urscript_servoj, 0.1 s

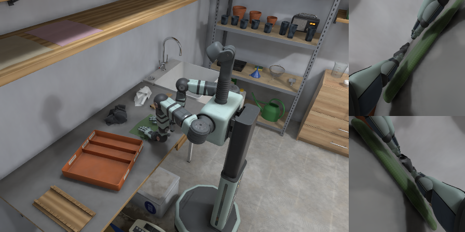R joints 100 -20 9 103 30 66 27, 520 -69 834, 44 8 -90, 88 17 45, 24, tips 42 88 63, 23 121 81, 4 129 86, -15 121 82. L joints 101 -17 10 104 20 66 15, 517 66 833, 42 -9 -91, -88 19 -43, 26, tips 46 -86 64, 23 -120 81, 3 -129 86, -15 -122 81. Torso joints 788. Base. Camera -282 1060 2039, 40 -67 -62, -85 -53 3
servoj([1.7381, -0.3470, 0.1605, 1.8044, 0.5244, 1.1463, 0.4698]) # right
rq_move(179) # right
set_thumb([0.042, 0.088, 0.063]) # right
set_index([0.023, 0.121, 0.081]) # right
set_middle([0.004, 0.129, 0.086]) # right
set_ring([-0.015, 0.121, 0.082]) # right
servoj([1.7580, -0.2889, 0.1692, 1.8226, 0.3471, 1.1476, 0.2639]) # left
rq_move(174) # left
set_thumb([0.046, -0.086, 0.064]) # left
set_index([0.023, -0.120, 0.081]) # left
set_middle([0.003, -0.129, 0.086]) # left
set_ring([-0.015, -0.122, 0.081]) # left
set_torso([0.788])
set_base([0.000, 0.000, 0.0000])

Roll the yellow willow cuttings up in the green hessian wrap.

servoj([1.7581, -0.2415, 0.2795, 1.8979, 0.5867, 1.2204, 0.3927]) # right
rq_move(177) # right
set_thumb([0.046, 0.087, 0.062]) # right
set_index([0.023, 0.120, 0.081]) # right
set_middle([0.004, 0.129, 0.085]) # right
set_ring([-0.015, 0.122, 0.082]) # right
servoj([1.7843, -0.2064, 0.2639, 1.9126, 0.3897, 1.2039, 0.1922]) # left
rq_move(176) # left
set_thumb([0.047, -0.087, 0.063]) # left
set_index([0.022, -0.120, 0.082]) # left
set_middle([0.003, -0.128, 0.086]) # left
set_base([0.000, 0.000, 0.0003])
